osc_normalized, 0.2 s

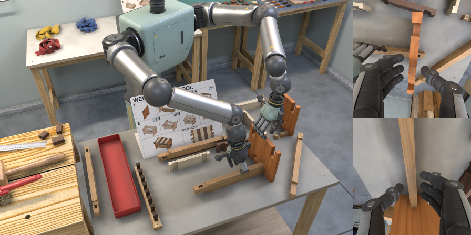R 614 -56 944, 2 20 -98, -94 34 5, 31, tips 0 -25 145, 23 24 147, 0 23 147, -23 23 147. L 631 82 1068, -2 -8 -100, 34 93 -9, 32, tips 0 26 145, 23 -24 146, 0 -24 146, -23 -24 146. Base. Camera 1126 -832 1995, -58 49 -65, 67 74 -3

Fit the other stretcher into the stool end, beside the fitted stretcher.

[-0.001, 0.009, 0.074, 0.000, 0.000, 0.000, 0.52, 0.000, 0.000, 0.000, 0.000, 0.000, 0.000, 0.000, 0.000, 0.000, 0.000, 0.000, 0.000, 0.004, 0.001, 0.073, 0.000, 0.000, 0.000, 0.49, 0.000, 0.000, 0.000, 0.000, 0.000, 0.000, 0.000, 0.000, 0.000, 0.000, 0.000, 0.000, 0.000, 0.000, 0.000]
